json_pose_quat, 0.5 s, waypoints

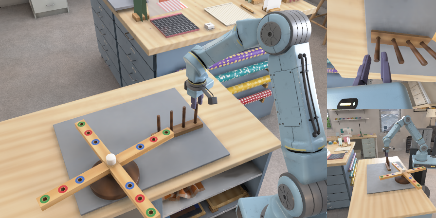R 275 -437 127, 1 0 -100, 77 64 0, 25. Base. Camera 458 428 882, -6 -75 -66, -100 9 -1
{"arm": {"position": [0.275, -0.437, 0.127], "rotation": [0.004, 0.422, 0.906, 0.000], "gripper": 0.025}, "base": [0.000, 0.000, 0.000]}

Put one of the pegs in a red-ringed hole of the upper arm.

{"arm": {"position": [0.272, -0.439, 0.101], "rotation": [0.004, 0.421, 0.907, 0.000], "gripper": 0.021}}
